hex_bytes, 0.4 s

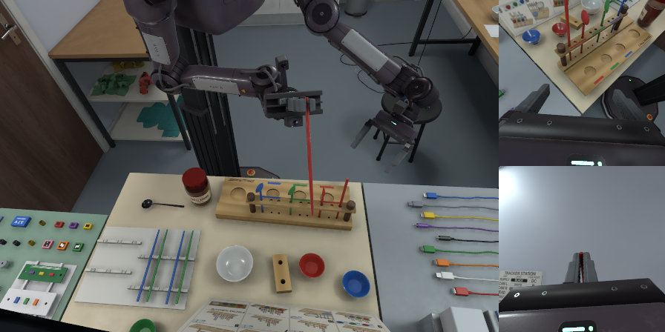R 69 341 410, 16 -60 -79, -99 -9 -13, 5. L 292 674 567, -58 71 -41, -58 0 81, 110. Base. Camera 831, -7 77 63, 100 9 0

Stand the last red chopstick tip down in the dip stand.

68859E679A8658A931FF8800800800800800800000800800800
